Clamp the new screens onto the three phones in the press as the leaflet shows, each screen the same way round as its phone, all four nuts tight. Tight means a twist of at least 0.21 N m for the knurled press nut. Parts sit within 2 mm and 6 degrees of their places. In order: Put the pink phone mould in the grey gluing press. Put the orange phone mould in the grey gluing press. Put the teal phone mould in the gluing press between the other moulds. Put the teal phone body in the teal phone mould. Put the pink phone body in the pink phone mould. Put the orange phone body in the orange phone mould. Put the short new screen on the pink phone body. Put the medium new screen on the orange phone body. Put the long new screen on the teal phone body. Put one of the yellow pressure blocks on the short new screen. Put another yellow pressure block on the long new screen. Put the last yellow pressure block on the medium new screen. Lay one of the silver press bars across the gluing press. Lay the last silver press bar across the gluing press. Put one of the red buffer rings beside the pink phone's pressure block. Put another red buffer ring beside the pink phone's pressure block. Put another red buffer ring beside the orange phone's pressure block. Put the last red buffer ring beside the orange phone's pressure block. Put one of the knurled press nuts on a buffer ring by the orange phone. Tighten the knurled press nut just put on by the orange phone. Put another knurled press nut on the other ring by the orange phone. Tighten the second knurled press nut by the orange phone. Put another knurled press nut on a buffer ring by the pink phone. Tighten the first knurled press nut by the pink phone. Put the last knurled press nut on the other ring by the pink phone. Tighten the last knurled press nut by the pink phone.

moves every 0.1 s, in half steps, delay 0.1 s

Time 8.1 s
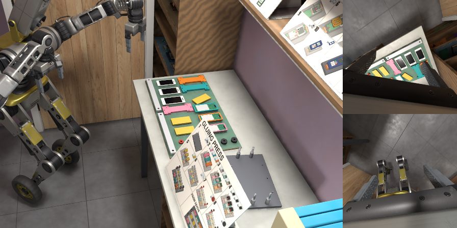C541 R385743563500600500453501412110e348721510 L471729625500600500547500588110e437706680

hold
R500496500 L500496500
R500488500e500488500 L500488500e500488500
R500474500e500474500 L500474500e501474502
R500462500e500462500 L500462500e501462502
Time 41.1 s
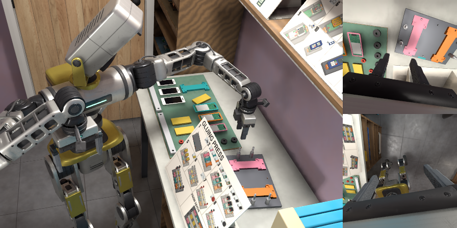C541 R446702423500600500419501442110e390681392 L586765525501600499514499401050e538707580

L461502628e406536561
L459502630502498502500e404526553
L459500628500498502500e406518543
L461500628500498500500e410508535
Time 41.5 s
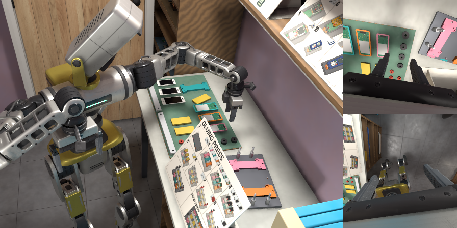C541 R446702423500600500419501442110e390681392 L577765552500600499516499401050e518715594

L461502628502496500500e416486531
L461500626e424474525
L461498626e432480518
L461500626500498500500e438490512
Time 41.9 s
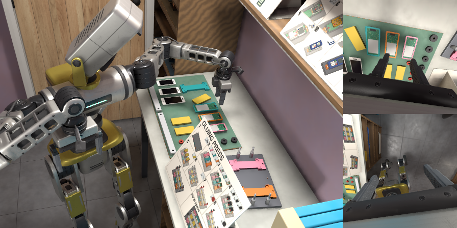C541 R446702423500600500419501442110e390681392 L568765580500600500518500402050e499714601

L463502616500496500500e448492508
L467500600e464494504
L471502588e478450508
L471508596502498500500e486402510
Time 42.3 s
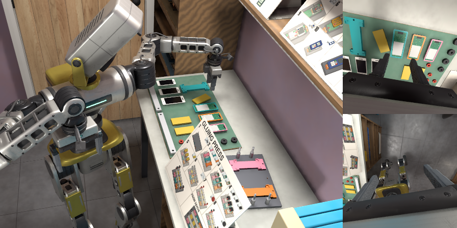C541 R446702423500600500419500442110e390681392 L560765604500600499520499402050e488712602

Re498498500 L465510612502496500500e496418504
L463524620
L463546616500498500500
L469564594500498500500
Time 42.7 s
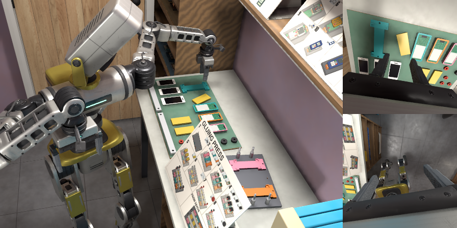C541 R446702423501600500419501442110e390680392 L553768627500600499522499402050e487699603

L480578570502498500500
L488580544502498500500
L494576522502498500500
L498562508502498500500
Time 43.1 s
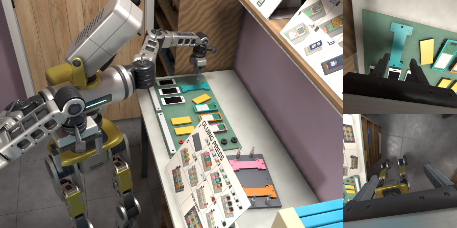C541 R446702423501600500419501442110e390680392 L548783644500600499523499403050e492708603

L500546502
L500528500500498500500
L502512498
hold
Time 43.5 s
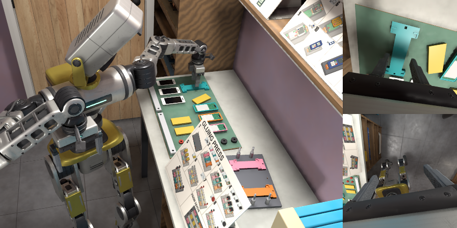C541 R446702423500600500419501442110e390680392 L547793645500600500525500403050e495715601

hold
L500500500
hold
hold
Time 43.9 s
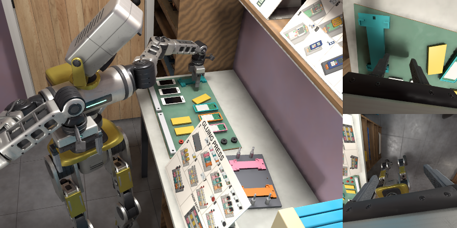C541 R446702423500600500419501442110e390680392 L547794645500600500525500403050e495715601

L504480496500504500500
L512458490500506500500
L530444470500508500500e494470506
L552444450500508500500e504472502
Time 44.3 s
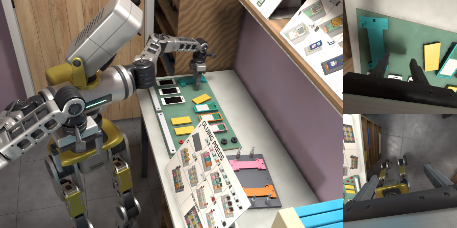C541 R446702423500600500419500442110e390680392 L549788643500600500522500402050e495712602

L572456432500506500500
L585470421500506500500
L583482421500508500500
L570490430500508500500
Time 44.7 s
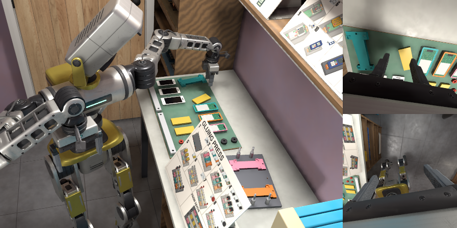C541 R446702423500600500419500442110e390680392 L565779628500600500517500401050e499707602

L558496444498508500500e540504486
L546500456498506500500e536508488
L526500476500504500500
L508500492
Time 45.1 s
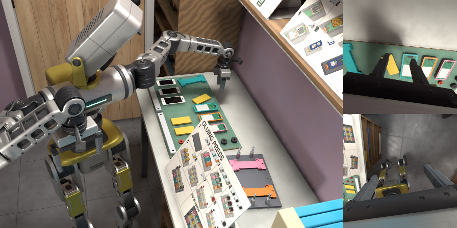C541 R446703423500600500419500442110e390680392 L577779617500600500512500401050e509706599

hold
hold
hold
hold
B500500505
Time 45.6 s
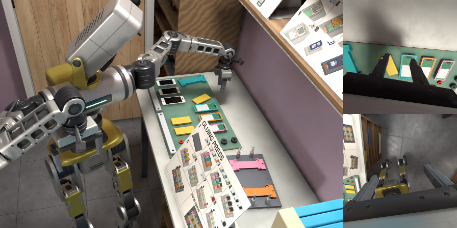C541 R446702423500600500419500442110e390681392 L577778617500600500511500401050e509706599

B500500517
B500500534
L498500502 B500500550
R502500502 L498500504 B500500560
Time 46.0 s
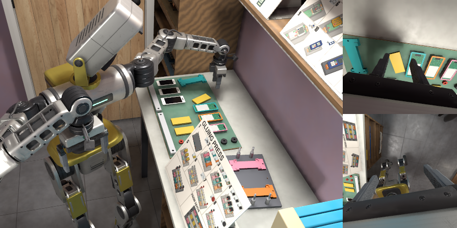C541 R452702424500600500423501436110e395681390 L569778627500600500518500402050e505706603

B500500564
B500500562
B500500554
B500500540
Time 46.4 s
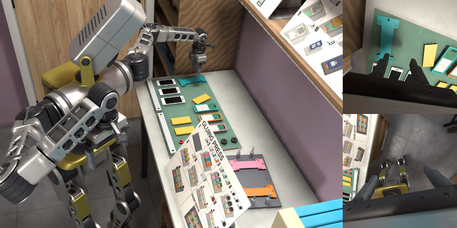C541 R467702429500600500436500423110e418680386 L544778650500600500536500407050e486706614

L501500498 B500500523
hold
R499500497 L503500497
hold
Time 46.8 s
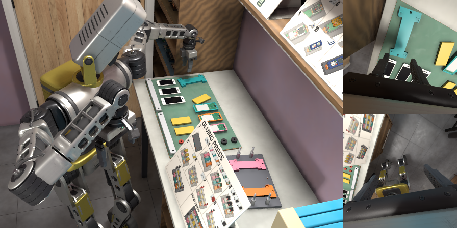C541 R472702431500600500441500420110e428680385 L535778657500600500542500409050e476706618

hold
hold
L516506508
L534514518500502500500
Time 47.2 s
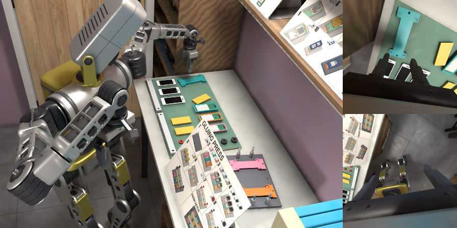C541 R472702431500600500440501420110e427681385 L536779656500600500542500409050e477706618

L540532518500504500500
L533548515500504500500
L520550511
L511546506500502500500
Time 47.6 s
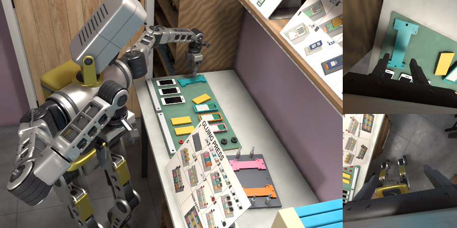C541 R472702431500600500441501420110e427681385 L544786660500600500539500408050e489710617

L505538504500504500500
L501526503
L500514500
hold
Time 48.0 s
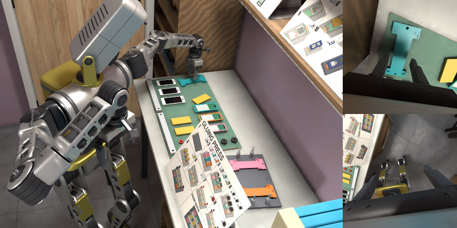C541 R472702431500600500440501420110e427681385 L544794660500600499538500407050e494715614

hold
hold
L500512500
L500524500503500499500
L502528501
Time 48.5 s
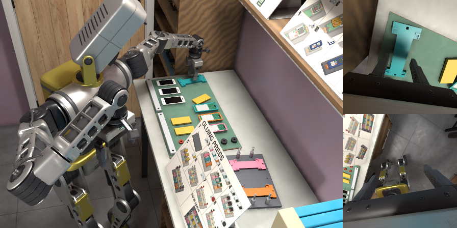C541 R472702431500600500440501420110e427681385 L544795660500600500538500407050e495716614

L500528500e511528491
L502522501e511528491
L500518500e509520492
L500508500e505510497
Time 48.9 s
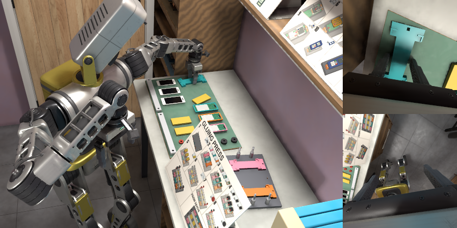C541 R472702431500600500440501420110e427681385 L545801660500600500538500407050e497721612

hold
hold
hold
L500500500500500500479
hold
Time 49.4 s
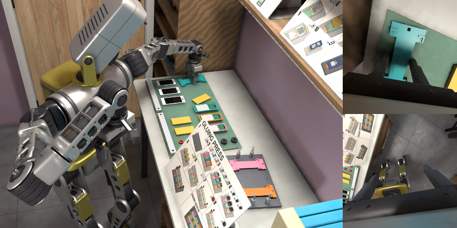C541 R472702431500600500441500420110e427680385 L545802660500600501538500407050e497722612

hold
hold
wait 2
L500480500
L501458498
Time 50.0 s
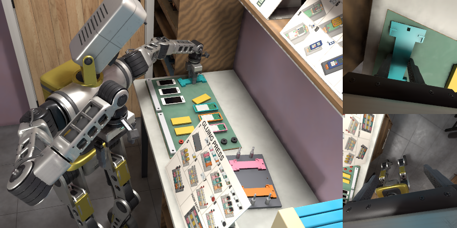C541 R472702431500600500440501420110e427680385 L544802660500600501538501407037e497722612

L503434492
L506420481
L521420450
L536434417e469470511
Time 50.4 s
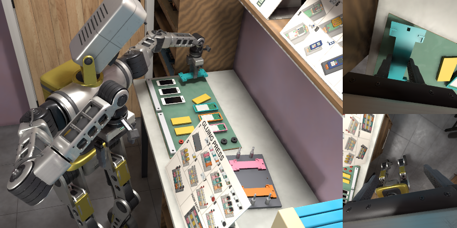C541 R472702431500600500440500420110e427680385 L545789659500600501538501407037e491713616

L545454395
L548472387
L550486382497502501500e513490498
L550494382e529500495
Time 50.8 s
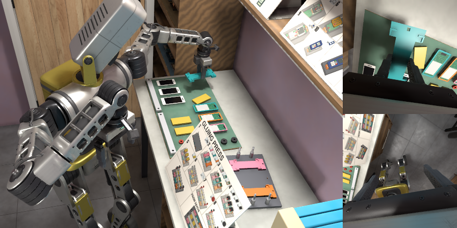C541 R472702431500600500440500420110e427680385 L554778638500600501538501407037e487708617

L549498385e539502492
L547500391
L541500402
L535500415
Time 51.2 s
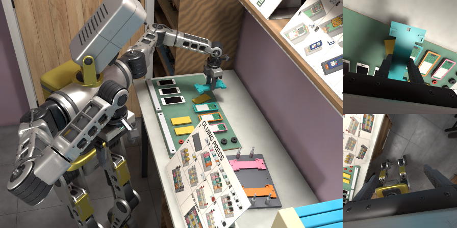C541 R472702431500600500441500420110e427680385 L565777614500600501537501407037e494707616

L528500429
L522500446
L514498471
hold
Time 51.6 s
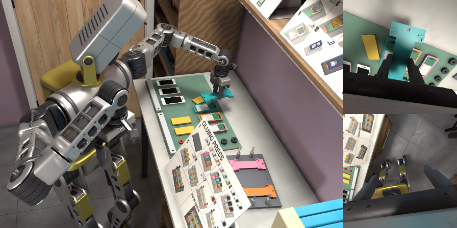C541 R472702431500600500441500420110e427681385 L571777598500600500537500407037e503705613

hold
hold
L500500500 B500500499
B500500489
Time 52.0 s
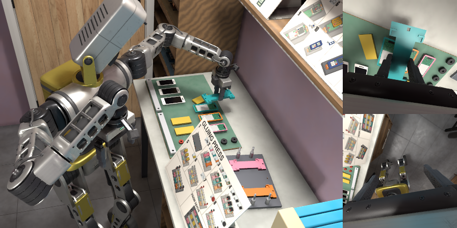C541 R472702431500600500441500420110e427681385 L572777597500600500537500407037e504705613

B500500473
L501498496 B500500456
R499500498 B500500444
B500500440
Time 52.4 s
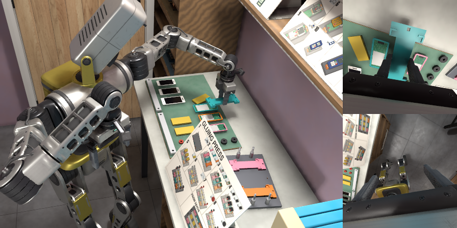C541 R466702429500600500435500424110e418681386 L578777586500600500530500405037e511705607

R498500500 L500500500 B500500443
B500500453
B500500469
L500500502
